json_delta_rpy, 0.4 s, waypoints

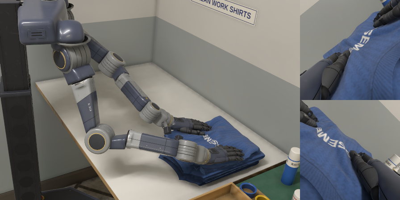R 596 -426 820, 37 8 -93, 90 20 38, 30, tips 56 104 75, 27 143 97, 4 153 102, -17 145 97, -39 123 85. L 556 -238 819, 35 -2 -94, -94 2 -35, 29, tips 55 -104 74, 27 -143 97, 4 -153 102, -18 -145 97, -40 -123 85. Base. Camera -52 -1373 1692, 30 83 -47, 95 -31 7

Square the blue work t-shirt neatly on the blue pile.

{"right": {"position": {"x": -0.7, "y": 0.6, "z": -6.1}, "rotation": {"roll": -0.2, "pitch": 1.5, "yaw": 0.3}, "grip": 0.15, "thumb": {"thumb_x": 0.0, "thumb_y": 0.0, "thumb_z": -0.1}, "index": {"index_x": 0.1, "index_y": -5.1, "index_z": 5.3}, "middle": {"middle_x": 0.0, "middle_y": -4.0, "middle_z": 3.4}, "ring": {"ring_x": -0.2, "ring_y": -1.7, "ring_z": 2.0}}, "left": {"position": {"x": -1.2, "y": -2.0, "z": 4.8}, "rotation": {"roll": 0.3, "pitch": 1.7, "yaw": -0.8}, "grip": 0.27, "thumb": {"thumb_x": 0.0, "thumb_y": 0.3, "thumb_z": 0.1}, "index": {"index_x": 2.0, "index_y": 2.1, "index_z": 2.3}, "middle": {"middle_x": 3.4, "middle_y": 4.7, "middle_z": 5.7}, "ring": {"ring_x": 0.7, "ring_y": 2.1, "ring_z": 1.9}, "little": {"little_x": 0.0, "little_y": 0.1, "little_z": 0.1}}}
